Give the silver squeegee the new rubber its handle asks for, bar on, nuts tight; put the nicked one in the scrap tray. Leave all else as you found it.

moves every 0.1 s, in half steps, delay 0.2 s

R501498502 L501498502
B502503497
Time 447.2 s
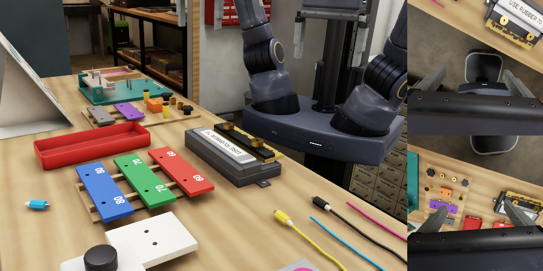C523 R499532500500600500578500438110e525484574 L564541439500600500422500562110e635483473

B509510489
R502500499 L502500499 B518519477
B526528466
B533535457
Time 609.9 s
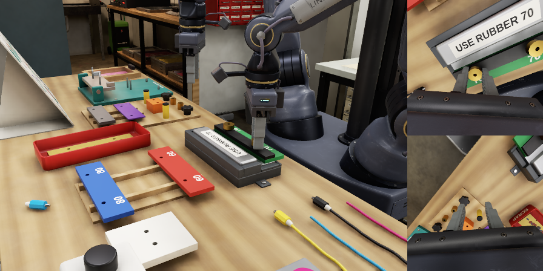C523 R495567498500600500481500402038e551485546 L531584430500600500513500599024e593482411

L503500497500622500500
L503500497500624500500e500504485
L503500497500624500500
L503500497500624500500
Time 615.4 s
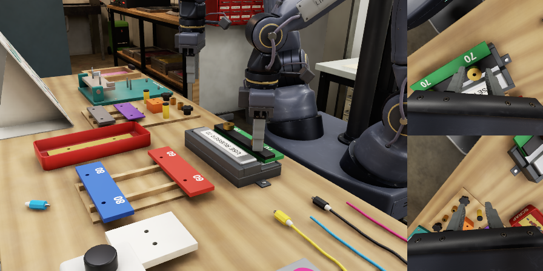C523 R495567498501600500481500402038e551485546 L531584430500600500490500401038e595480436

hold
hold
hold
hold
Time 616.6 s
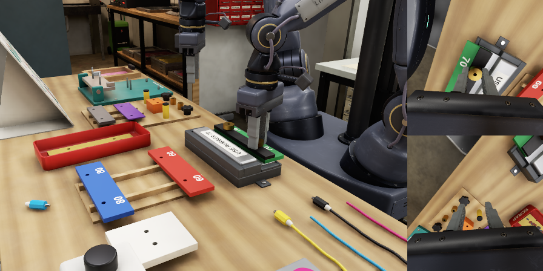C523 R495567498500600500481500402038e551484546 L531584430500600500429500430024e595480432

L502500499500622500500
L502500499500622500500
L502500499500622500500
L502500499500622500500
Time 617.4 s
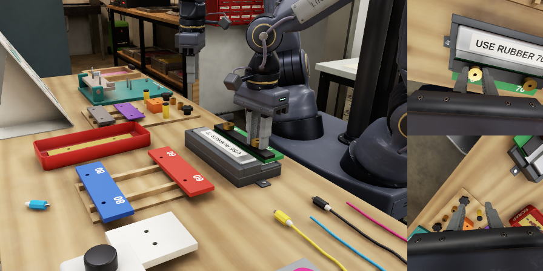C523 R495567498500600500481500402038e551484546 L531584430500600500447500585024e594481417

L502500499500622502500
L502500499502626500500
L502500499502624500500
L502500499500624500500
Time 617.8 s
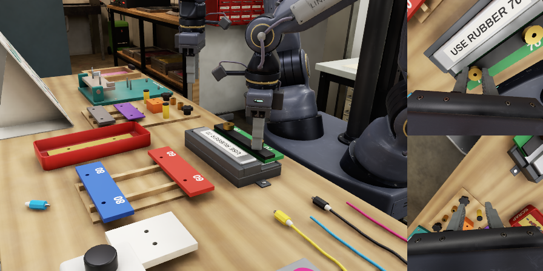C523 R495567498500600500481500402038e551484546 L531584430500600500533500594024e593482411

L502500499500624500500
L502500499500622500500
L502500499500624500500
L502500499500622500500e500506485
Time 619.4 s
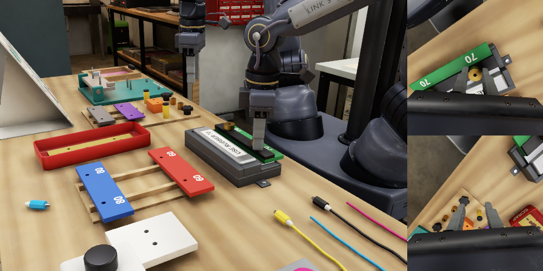C523 R495567497501600500481500402038e551485546 L531584430500600500490500400025e591487396

L502500499500552500500
L502500499500542500500
hold
hold
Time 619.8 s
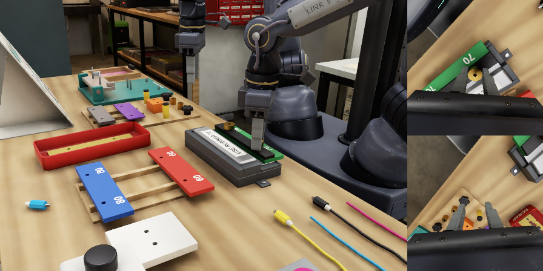C523 R495567497501600500481500402038e551485546 L531584430500600500469500405026e591488395

hold
L502500499500502500524
hold
hold
hold
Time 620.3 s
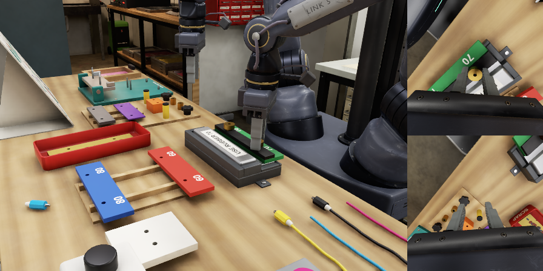C523 R495567498500600500481500402038e551485546 L531584430500600500465500406026e591488395

hold
hold
hold
hold
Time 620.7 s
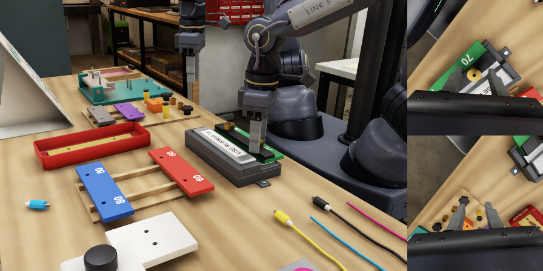C523 R495567497501600500481500402038e551485546 L531585430500600500465500406050e591488395

L502486500
L502466500
L511452490500486500500
L524450471500460500500
L539456450500430500500
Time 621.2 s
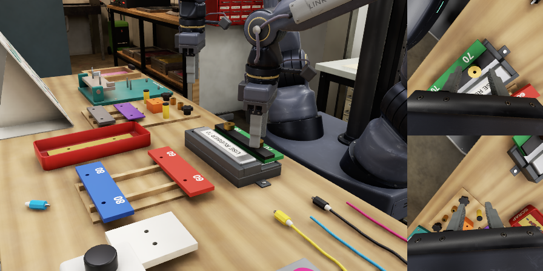C523 R495567497501600500481500402038e551485546 L531580430500600500466500406050e592488395

L553464429500404500500
L562472419500388500500
L564476419500386498500
L555478427499398498500
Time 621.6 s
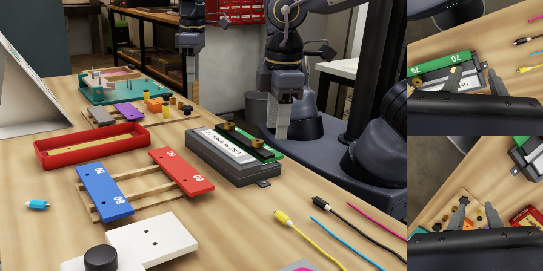C523 R495567497501600500481500402038e551485546 L540572418499600500522501402050e608484397

L543482443499420498500
L528488464498448500500
L514494485500478500500
L505498497
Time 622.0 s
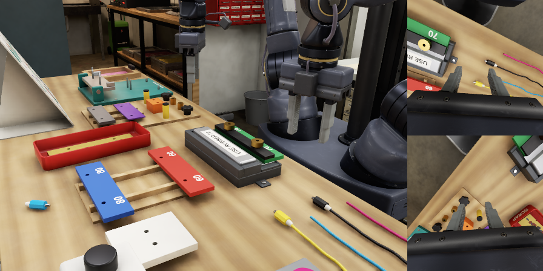C523 R495567497501600500481500402038e551485546 L550567403500600500579500438050e623483402

hold
hold
hold
hold
L500498502
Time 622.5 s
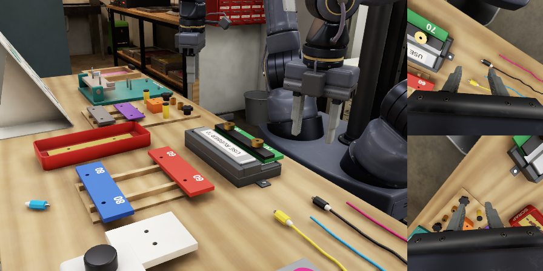C523 R495567497500600500481500402038e551485546 L551567402500600500582500442050e625483403

hold
hold
L502500500
hold
hold
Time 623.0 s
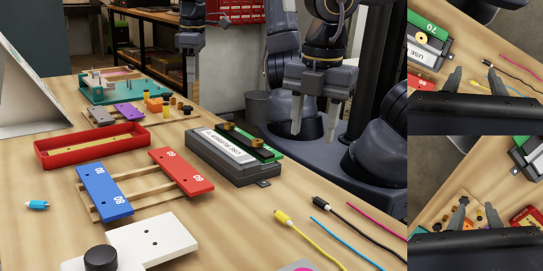C523 R495567497500600500481500402038e551485546 L551567403500600500582500442050e625483402

hold
hold
hold
hold
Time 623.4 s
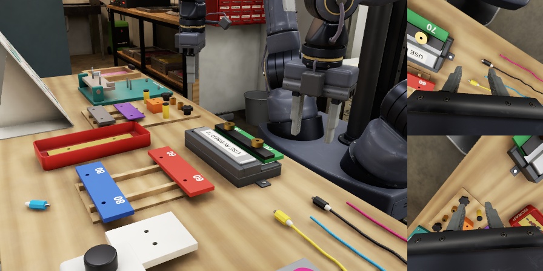C523 R495567497500600500481500402038e551485546 L551567403500600500582500442050e625483402

hold
hold
hold
hold
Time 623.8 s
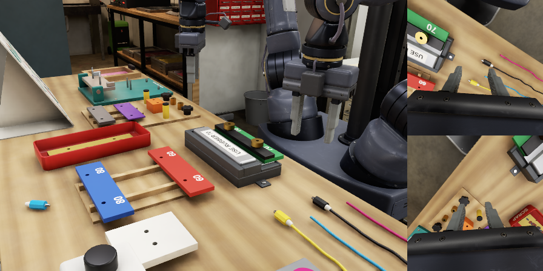C523 R495567497500600500481500402038e551485546 L551567403500600500582500442050e625483402

done
